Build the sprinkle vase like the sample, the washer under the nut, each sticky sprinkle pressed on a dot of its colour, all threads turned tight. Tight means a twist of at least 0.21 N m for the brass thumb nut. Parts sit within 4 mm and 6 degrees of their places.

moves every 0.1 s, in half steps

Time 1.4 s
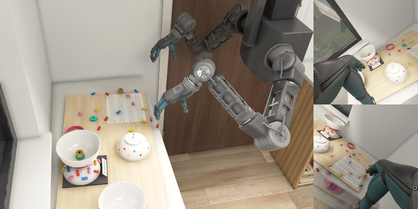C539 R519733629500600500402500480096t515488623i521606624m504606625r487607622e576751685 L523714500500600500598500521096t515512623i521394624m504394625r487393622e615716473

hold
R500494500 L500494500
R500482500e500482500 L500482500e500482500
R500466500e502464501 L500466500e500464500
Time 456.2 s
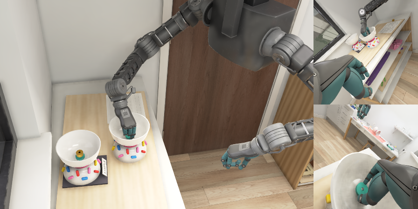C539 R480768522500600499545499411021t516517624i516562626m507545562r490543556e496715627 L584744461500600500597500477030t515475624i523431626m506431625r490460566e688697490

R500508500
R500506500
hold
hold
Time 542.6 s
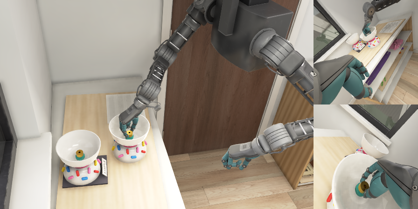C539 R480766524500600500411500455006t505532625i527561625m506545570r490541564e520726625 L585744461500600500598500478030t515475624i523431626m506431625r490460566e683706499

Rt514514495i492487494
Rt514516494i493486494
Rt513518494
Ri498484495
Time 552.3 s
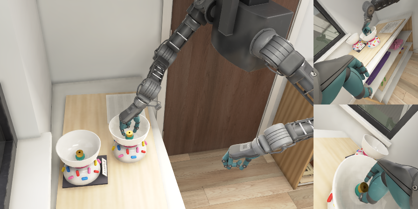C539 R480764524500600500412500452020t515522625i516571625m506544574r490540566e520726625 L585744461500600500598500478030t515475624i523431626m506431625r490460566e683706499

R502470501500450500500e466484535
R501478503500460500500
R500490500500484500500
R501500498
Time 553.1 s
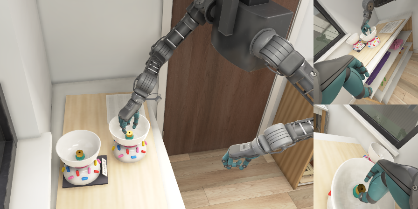C539 R480760524500600500425500433020t515522625i516571625m506544574r490540566e515724630 L585744461500600500598500478030t515475624i523431626m506431625r490460566e683706499

R502502501
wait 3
Rt500499500i500501500
Rt500493501i501508502m500499508
Rt500481501i502518502m498511531
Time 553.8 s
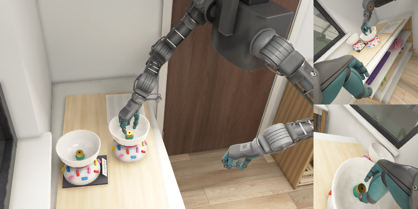C539 R480761524500600500425500434023t515521625i516574626m506543576r490540566e515724630 L585744461500600500598500478030t515475624i523431626m506431625r490460566e683706499

Rt500476501i505522501m498539547
Rt500475498i505523498m500554540
Ri506514498m502546518
Rt500491497i504509497
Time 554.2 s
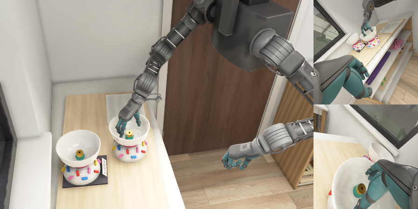C539 R480761524500600500425500434084t515494625i521600626m505587626r490540566e515724630 L585744461500600500598500478030t515475624i523431626m506431625r490460566e683706499

Rm501513499
hold
hold
Rt500499500
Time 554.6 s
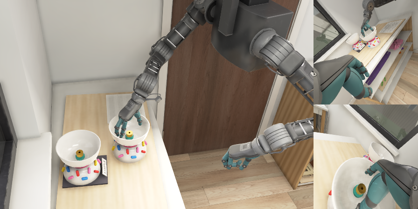C539 R480761524500600500425500434096t515488623i524601626m506606626r490540566e515724630 L585744461500600500598500478030t515475624i523431626m506431625r490460566e683706499

hold
R500500500500496500500t500515502i500495500m500492500
R500504500500488500500t500518502i500491500m500488500
R500506500500482500500t500515501m500489500
R498506499498480499500t500511500i500497498m500489500
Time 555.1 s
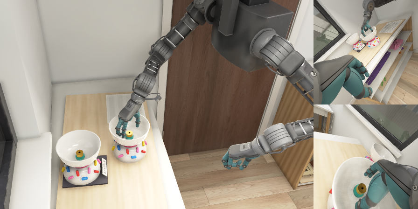C539 R480761524500600500431500428074t515504625i523592627m506595626r490540566e514723631 L585744461500600500598500478030t515475624i523431626m506431625r490460566e683706499

R498506499498480499500t500512500i500494499m500488500
R500506500500480500500t500513500i500490500m500488500
R500506500500478500500t500510500i500489500m500488500
R500504500500478500500t500502500i500489500m500489500
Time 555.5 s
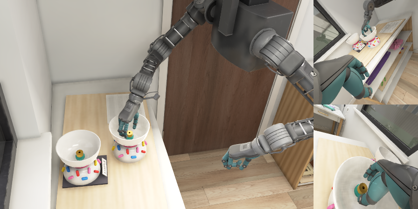C539 R480763524500600500443500418048t515518625i523582626m506581626r490540566e513722633 L585744461500600500598500478030t515475624i523431626m506431625r490460566e683706499

R500504500499478502500t500502500i500490500m500494500
R501504498499480502500t500502500i500495500m500496500
R500506500500480500500t500502499m500498499
R500506500500478500500i500499500m500499500
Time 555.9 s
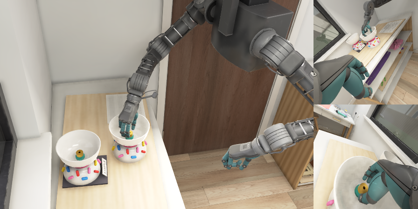C539 R480763524499600500455499411039t515520625i523574626m506574626r490540566e511721634 L585744461500600500598500478030t515475624i523431626m506431625r490460566e683706499

R500504500500478500500t500501500
R501502498500480500500
R501504498500480500500
R500504500498482499500
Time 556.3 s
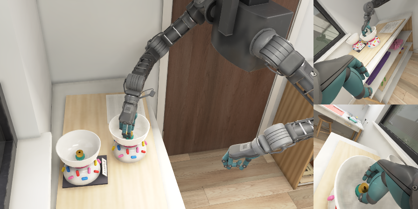C539 R480764524499600500469500405037t515521624i523573626m506573626r490540566e509720635 L585744461500600500598500478030t515475624i523431626m506431625r490460566e683706499

R500502500498486499500
R500502500
R500504500
hold
